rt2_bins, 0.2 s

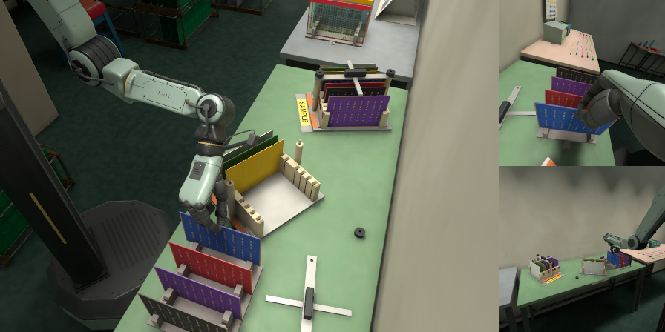R 259 -589 174, 9 -33 -94, -92 -38 5, 0, tips 19 49 146, 23 63 148, 8 54 76, -13 51 68. Base. Camera 64 -1045 901, 36 58 -73, 85 -53 -1

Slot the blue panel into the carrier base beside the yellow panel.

0 128 128 163 128 128 128 254 128 128 128 128 128 128 128 128 128 128 128 128 128 128 128
